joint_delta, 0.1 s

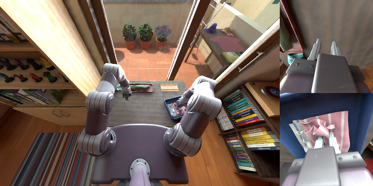R joints 31 52 43 70 1 16 -45, 394 -384 25, 0 1 -100, 24 -97 -1, 20. L joints -10 58 17 86 0 19 -95, 476 119 75, 1 0 -100, -97 26 -1, 34. Torso joints 829. Base. Head 0 57. Camera 13 -1 891, 54 0 -84, 0 -100 0

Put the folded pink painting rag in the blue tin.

R503505496494501505497518 B500500500 E499500
